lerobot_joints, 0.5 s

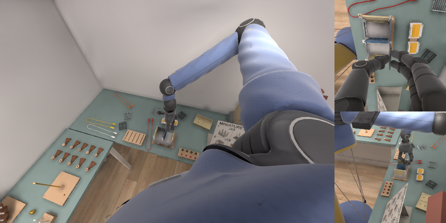R joints 92 50 -125 129 -64 -21 -149, 512 -284 167, 2 -4 -100, 69 -72 4, 0, tips 0 -11 176, 15 10 178, -15 10 177. Torso joints 929. Base. Camera 122 -44 937, 53 -29 -79, -49 -87 0
{"j1.pos": 91.6, "j2.pos": 49.7, "j3.pos": -124.9, "j4.pos": 128.7, "j5.pos": -64.1, "j6.pos": -21.4, "j7.pos": -149.1, "grip.pos": 0, "thumb_x.pos": 0.0, "thumb_y.pos": -11.3, "thumb_z.pos": 176.1, "index_x.pos": 15.2, "index_y.pos": 10.0, "index_z.pos": 177.7, "middle_x.pos": -15.2, "middle_y.pos": 10.5, "middle_z.pos": 177.4, "t1.pos": 929.0, "forward.pos": 0.0, "left.pos": 0.0, "turn_left.pos": 0.0}

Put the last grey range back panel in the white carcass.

{"j1.pos": 91.2, "j2.pos": 49.6, "j3.pos": -124.9, "j4.pos": 128.4, "j5.pos": -63.8, "j6.pos": -21.8, "j7.pos": -149.4, "grip.pos": 0, "thumb_x.pos": 0.0, "thumb_y.pos": -0.7, "thumb_z.pos": 171.4, "index_x.pos": 15.2, "index_y.pos": 1.3, "index_z.pos": 174.0, "middle_x.pos": -15.2, "middle_y.pos": 2.3, "middle_z.pos": 174.1, "t1.pos": 929.0, "forward.pos": 0.0, "left.pos": 0.0, "turn_left.pos": 0.0}
